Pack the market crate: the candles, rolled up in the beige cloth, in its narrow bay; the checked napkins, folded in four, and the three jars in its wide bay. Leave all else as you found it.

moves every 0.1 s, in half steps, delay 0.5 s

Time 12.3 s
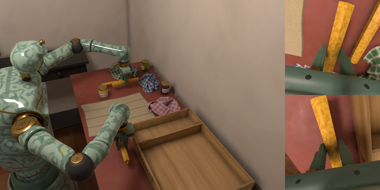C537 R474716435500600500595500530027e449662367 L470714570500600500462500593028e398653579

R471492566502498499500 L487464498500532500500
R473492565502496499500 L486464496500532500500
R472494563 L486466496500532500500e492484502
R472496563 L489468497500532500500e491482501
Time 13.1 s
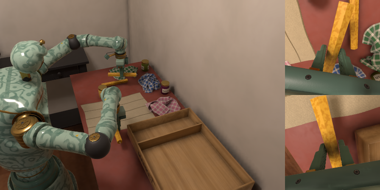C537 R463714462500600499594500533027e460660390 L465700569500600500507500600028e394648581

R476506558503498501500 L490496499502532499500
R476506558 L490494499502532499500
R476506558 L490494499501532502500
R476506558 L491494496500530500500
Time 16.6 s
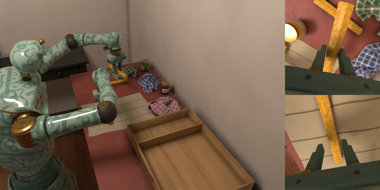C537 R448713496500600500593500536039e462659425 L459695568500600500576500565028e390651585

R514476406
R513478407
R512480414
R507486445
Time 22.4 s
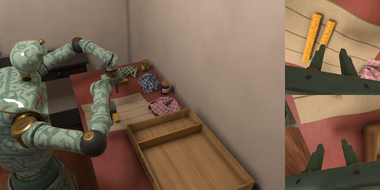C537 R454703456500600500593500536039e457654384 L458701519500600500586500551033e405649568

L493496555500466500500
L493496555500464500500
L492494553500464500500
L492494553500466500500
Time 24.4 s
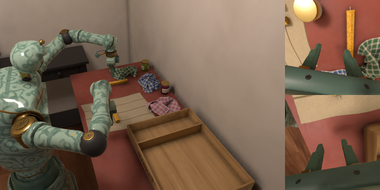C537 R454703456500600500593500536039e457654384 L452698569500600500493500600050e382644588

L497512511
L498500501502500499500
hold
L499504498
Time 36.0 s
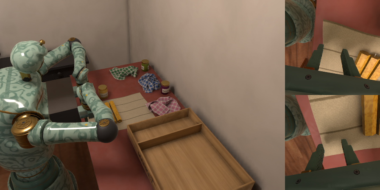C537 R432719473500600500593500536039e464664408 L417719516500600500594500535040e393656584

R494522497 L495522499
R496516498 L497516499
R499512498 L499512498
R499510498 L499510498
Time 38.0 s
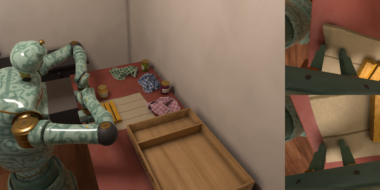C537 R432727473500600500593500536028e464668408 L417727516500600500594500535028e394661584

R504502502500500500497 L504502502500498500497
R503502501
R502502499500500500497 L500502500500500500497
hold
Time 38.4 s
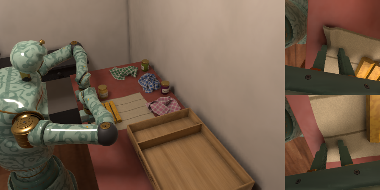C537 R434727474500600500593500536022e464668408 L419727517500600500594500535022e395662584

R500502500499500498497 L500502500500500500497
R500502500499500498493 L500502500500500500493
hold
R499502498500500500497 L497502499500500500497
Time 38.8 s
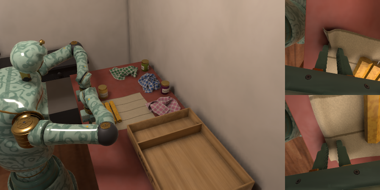C537 R434727474499600500593501536017e464668408 L419727517500600500593500536017e395662584

hold
R499502498500500500497 L498502501500500500497
hold
hold
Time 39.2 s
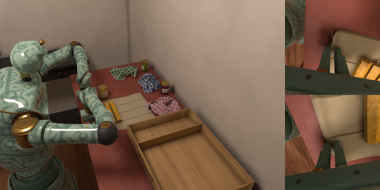C537 R434727474500600500593500536010e464668409 L420727517500600500593500536010e395662584

R504482500 L501482502
R510464501 L504462502
R514454504500500500504 L509454504502500499504
R515458505 L513458506
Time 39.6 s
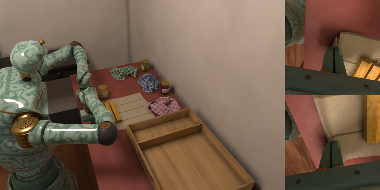C537 R434727474500600500593500536002e464668408 L419727517500600500593500535002e394662584

R518462508 L518462508
R521466508 L521466508
R524470509 L524472509
R526476508 L525476511
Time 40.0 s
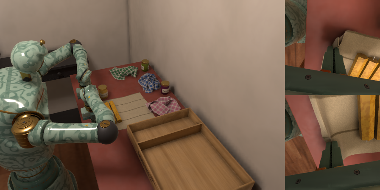C537 R436721475500600500593500536002e464664408 L420721518500600500593500536002e394657584

R529480511 L528480512
R529484511 L530484512
R529490511 L530490512
R529494511499502498500 L530494512
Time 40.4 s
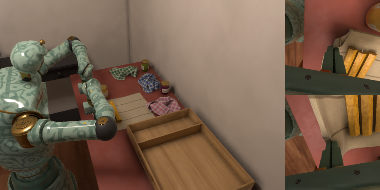C537 R440714477500600500593500536002e464660408 L425714519500600500593500536002e393653583

R532500511 L530500512
R535504512 L533504513
R533510513 L531510514
R529516511 L529514513
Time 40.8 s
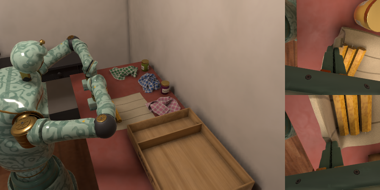C537 R446710479500600500593500536002e463657408 L431711522500600500593500536002e393652583

R524520509 L524520509
R520522507 L520522507
R519522505 L518522508
R517520506 L518520508
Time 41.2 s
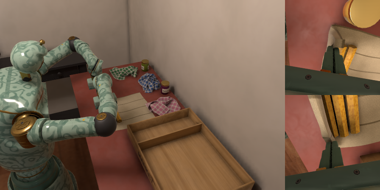C537 R453711482500600500593500535002e463657410 L438712524500600500593500535002e395654582

R512512505 L510512506
L504504502
hold
hold
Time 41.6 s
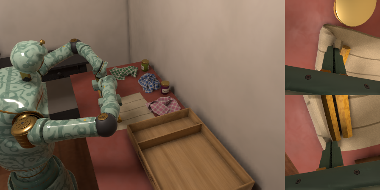C537 R458716483500600500594500535002e464659411 L443716526500600500593500535002e397657581

R499500498
R502500499 L501500502
R508500502 L506500503
R512500505 L512500505
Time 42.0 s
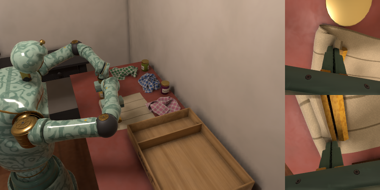C537 R460717484500600500594500535002e464660412 L444718527500600500593500536002e397659581

R513500506 L513500506
R515500505 L513500506
R515500505 L515500505
R511500503 L512502505
hold
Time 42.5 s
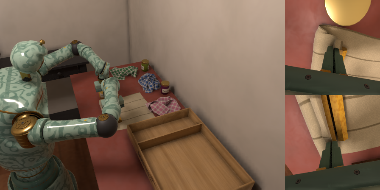C537 R461718484500600500594500535002e464660412 L445718527500600500593500536002e398659581

hold
hold
R504500500500500500538 L504498502500500500538
R508500502 L506498503
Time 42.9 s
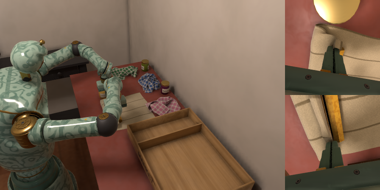C537 R464718486500600500594500535002e464660413 L449719528500600500593500536002e399660580

R509498504e500508504 L508498502
R506496503 L508498502
R506498503 L508498502
R509498504 L509496504
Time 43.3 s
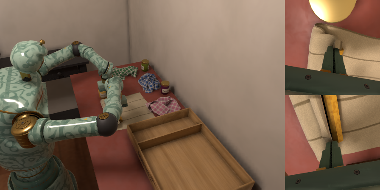C537 R464718486500600500594500535004e464660413 L449719528500600500593500536005e399660580

R515490505 L513486506
R520478507 L519476509
R525472506 L522472510
R525472506 L522472510
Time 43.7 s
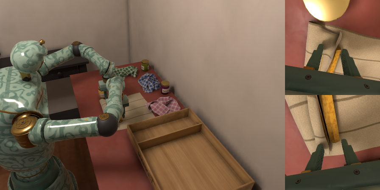C537 R466718486500600500594500535040e464661414 L451719529500600500593500536040e399660579

R525474506 L522472510
R523476507 L522472510
R515484505 L513482506
R505494501
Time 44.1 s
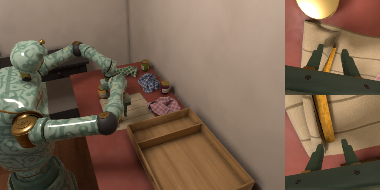C537 R470715488500600500593500535040e463659415 L454715531500600500593500536040e400658578

hold
R499498498
R495498499500500500493 L496498498500500500493
R476498495 L479500487
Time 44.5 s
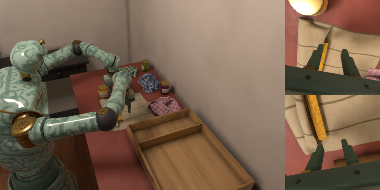C537 R475710489500600500593500536040e463656418 L459710533500600500593500536040e401656576

R454498490500500500493 L458500476500500500493
R442498488 L447498469
R441500486500500500493 L446498467500500500493
R445506488 L451506471
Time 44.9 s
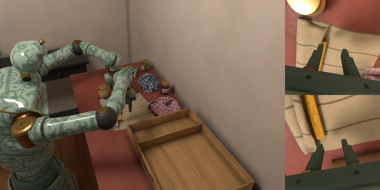C537 R475710489500600500593500536035e463656417 L459710533500600500593500535033e401656576

R449512488498500501493 L455514475500500500493
R451514487 L459518478
R453514488500500500495 L460518479500500500496
R470518492 L475520485
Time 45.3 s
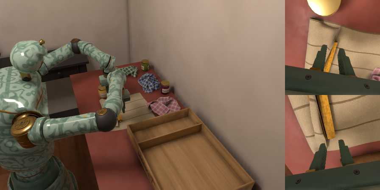C537 R465710487500600500593500535021e463656414 L450710527500600500593500536019e399654578

R486524496501500502497 L490524494498500501497
R497528499 L499528498
R503524501 L501526502
R508514502 L509514504
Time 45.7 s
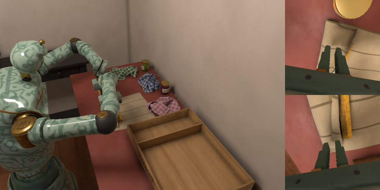C537 R455713485501600500593500535008e463658413 L441713523501600500593499536005e397654580

R517506506 L518504508
R524500509 L523500507
R524500509 L524500509
R522500510 L522500510
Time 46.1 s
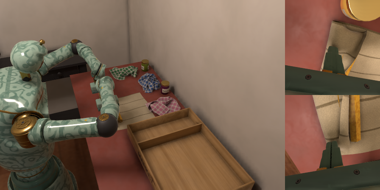C537 R454718484500600500594500535000e464661412 L440719522500600499593500536000e398658580

R522500510 L522500510
R523500507499500498500 L523500507
R522498506 L523498507
R512498505
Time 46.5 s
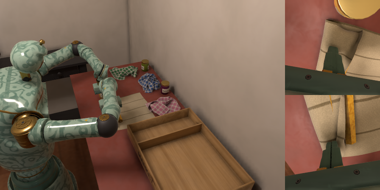C537 R458719486500600500594500535000e464662413 L445720524500600500593500536000e399659579

R504498502 L504498502
hold
hold
R503504501 L503502501
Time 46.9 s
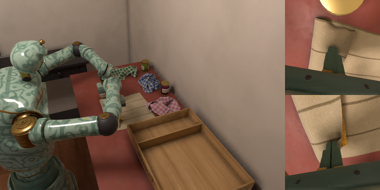C537 R463719488500600500594500535000e464661415 L450720525500600499593500536000e400660578

R506506503 L505504501
R509504504 L508504502
R512500505 L511502503
R512500505 L512500505
R512500505 L512498505
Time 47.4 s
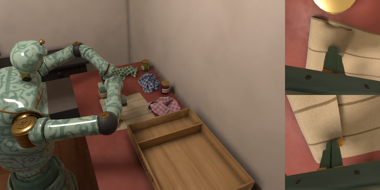C537 R464719488500600500594500535000e464661416 L450720526500600500593500536000e400660578

R512498505 L510498506
R512498505 L510498506
R512500505 L512500505
R512500505 L511500503
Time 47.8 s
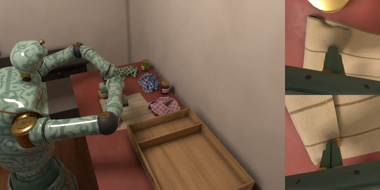C537 R466720489500600500594500535000e464662416 L452721526500600500593500536000e401661577

R512500505 L511500503
R512498505 L512498505
R512500505 L512498505
R512500505 L510498506
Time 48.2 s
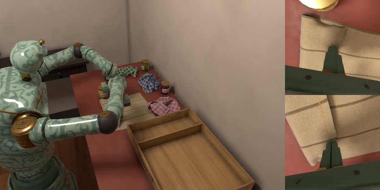C537 R468720490500600500594500535000e464662418 L455721528500600499593500536000e402661577

R506500503
hold
hold
hold
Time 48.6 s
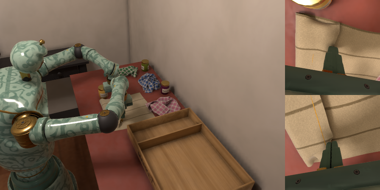C537 R471720491500600500594500535000e464662419 L458721529500600499593500536000e403662575

R514490504 L514490508
R529480506 L528482516
R536476507 L536476518
R534478506 L531478517
